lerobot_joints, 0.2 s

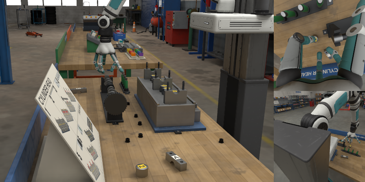R joints 19 56 92 1 32 -40, 592 -183 117, 0 1 -100, 94 35 0, 46, tips 0 -32 146, 112 -36 130, 18 25 146, -18 25 146, -113 -36 129. Torso joints 862. Base. Camera 710 1524 466, -16 -95 -26, -99 16 1
{"j1.pos": 19.2, "j2.pos": 56.4, "j3.pos": 91.7, "j4.pos": 0.7, "j5.pos": 32.0, "j6.pos": -40.0, "grip.pos": 29, "thumb_x.pos": 0.0, "thumb_y.pos": -31.5, "thumb_z.pos": 146.3, "index_x.pos": 111.8, "index_y.pos": -36.4, "index_z.pos": 130.1, "middle_x.pos": 17.9, "middle_y.pos": 25.3, "middle_z.pos": 146.1, "ring_x.pos": -18.1, "ring_y.pos": 25.3, "ring_z.pos": 146.4, "little_x.pos": -113.1, "little_y.pos": -36.4, "little_z.pos": 129.0, "t1.pos": 862.4, "forward.pos": 0.0, "left.pos": 0.0, "turn_left.pos": 0.0}

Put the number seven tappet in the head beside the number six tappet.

{"j1.pos": 20.9, "j2.pos": 63.2, "j3.pos": 85.0, "j4.pos": -0.4, "j5.pos": 31.6, "j6.pos": -41.2, "grip.pos": 29, "thumb_x.pos": 0.0, "thumb_y.pos": -30.7, "thumb_z.pos": 146.0, "index_x.pos": 113.0, "index_y.pos": -36.6, "index_z.pos": 128.9, "middle_x.pos": 18.0, "middle_y.pos": 25.4, "middle_z.pos": 146.0, "ring_x.pos": -18.4, "ring_y.pos": 24.7, "ring_z.pos": 146.0, "little_x.pos": -113.1, "little_y.pos": -36.4, "little_z.pos": 129.2, "t1.pos": 862.5, "forward.pos": -0.1, "left.pos": 0.2, "turn_left.pos": 0.0}
